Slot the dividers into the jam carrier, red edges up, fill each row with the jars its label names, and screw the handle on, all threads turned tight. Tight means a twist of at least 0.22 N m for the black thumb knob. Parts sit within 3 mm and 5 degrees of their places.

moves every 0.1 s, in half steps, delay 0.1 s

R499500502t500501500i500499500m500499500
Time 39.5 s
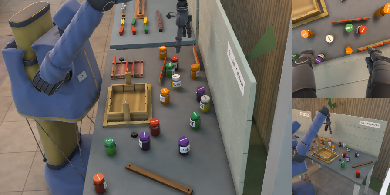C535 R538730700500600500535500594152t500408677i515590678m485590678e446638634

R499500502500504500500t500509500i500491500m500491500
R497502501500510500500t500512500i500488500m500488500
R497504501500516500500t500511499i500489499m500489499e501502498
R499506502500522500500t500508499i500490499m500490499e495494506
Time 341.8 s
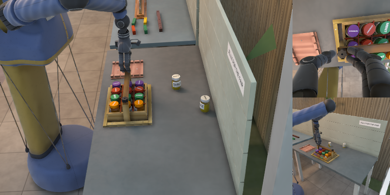C535 R461755684500600499493499400033t500472677i515527678m485527678e425620595

R496500503500406500500
R496500503500406500500t500502500i500498500m500498500e498486504
R496500500500408500500t500506500i500494500m500494500
R497498501500408500500e497484505
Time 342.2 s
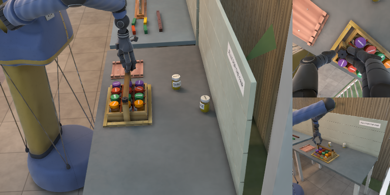C535 R461755684500600499560500420031t500473677i515526678m485526678e425617597

R497498501500420500500t500506500i500494500m500494500
R499500502500458500500t500506500i500494500m500499500
R498500504500488500500t500503499i500497499m500497499
Rt500506497i500495498m500494498
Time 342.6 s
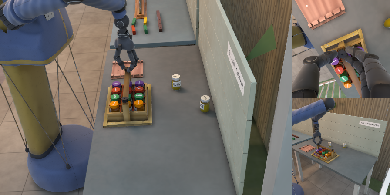C535 R460755684500600499589500455021t500478678i515522679m485522679e424614598

Rt500508496i500493497m500492497
R499500502500516500500t500510496i500492497m500491497
R498500504500552500500e498506495
R500498504500582500500t500506498i500495498m500494498
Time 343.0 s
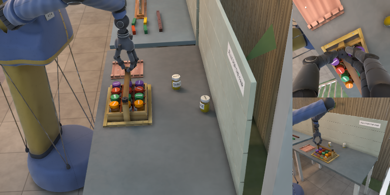C535 R461755684500600500584500446020t500479676i515521678m485521678e425615598

R500498504500592500500
R500500504500594500500t500508497i500493498m500493498e502514492
R503498504500594500500t500509496m500492497
R503498504498594499500
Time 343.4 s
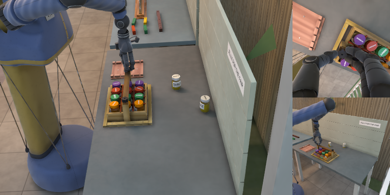C535 R461755684500600500530500405020t500479676i515522678m485522678e425617596

R502500501498594499500t500509497i500492497e503514495
R502498501500594500500
R502498501500594500500e499512493
R502498501500594500500
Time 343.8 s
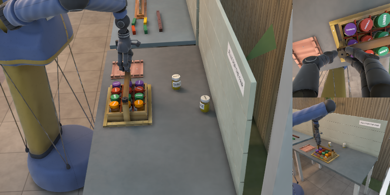C535 R461755684500600500460500408020t500478676i515521678m485521678e425621595

R502498501498594499500
R502498501498594499500e501512494
R500498500498594499500
R501498498500594500500e498510495
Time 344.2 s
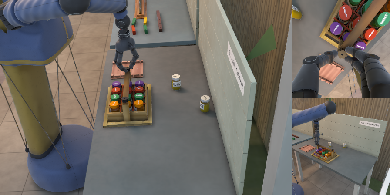C535 R462755684500600499410500457020t500479676i515521678m485521678e425624593

R501498498500594500500
R498498499498594499500
R498498499498594499500e499512493
R498500499500594500500
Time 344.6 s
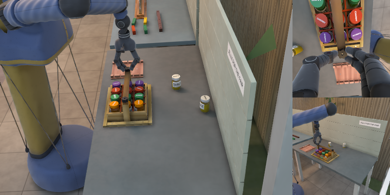C535 R462755683500600499404500527020t500479676i515521678m485522678e425627592

R496498498500594500500e497512492
R496498498500592500500
R496500500499592502500e500510496
R496498500499594502500
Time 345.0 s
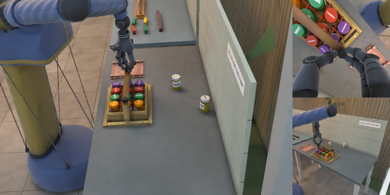C535 R462755683500600499445500583020t500479676i515521678m485522678e425629590

R496498500498594499500
R495500502498594499500e500512496
R495500502500594500500
R496498503500594500500e498510495
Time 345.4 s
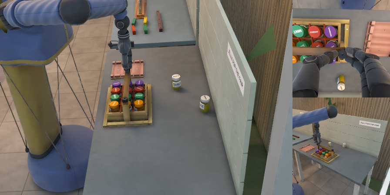C535 R461755683500600499513501599020t500479676i515522678m485522678e425632589

R496498503500594500500t500508497i500493498m500492498
R496500505499594502500t500503499i500497499m500496499e503512499
R496500505499594502500t500499500i500501500m500501500
R497498505498594499500t500498500i500502500m500502500e503510499
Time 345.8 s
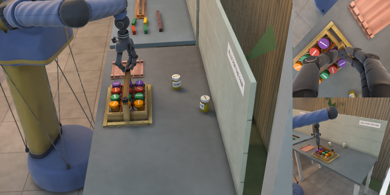C535 R460755683499600500575501566021t500478676i515522678m485522678e425635588

R498500504498594499500t500497500i500503500m500503500
R498500504500584500500t500496500i500504500m500504500e499510497
R498500504500550500500i500504500
Rt500497500i500502500m500501500
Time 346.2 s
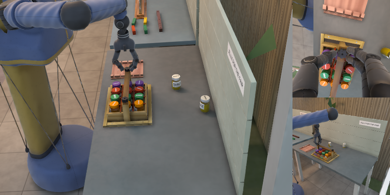C535 R460755683499600500600501508029t500474677i515526678m485526678e425637588

R498498504500502500500
hold
R499500502500490500500t500499500
R499500502500456500500
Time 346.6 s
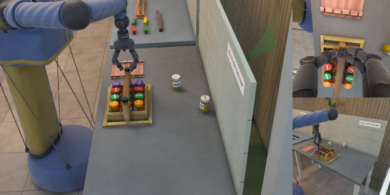C535 R460755683499600500600501506032t500472677i515527678m485527678e425637588

R499500502500422500500e499490502
R500500500500408500500
R500498500500406500500
R500498500500406500500e497486501
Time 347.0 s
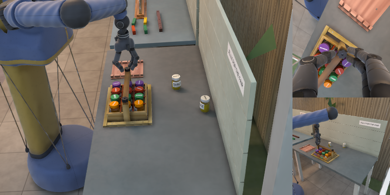C535 R460755683499600499581501559033t500472677i515527678m485527678e425635588

R502500501500408500500
R501500503500408500500e500488504
R501500503500406500500
R501498503500406500500e499488502
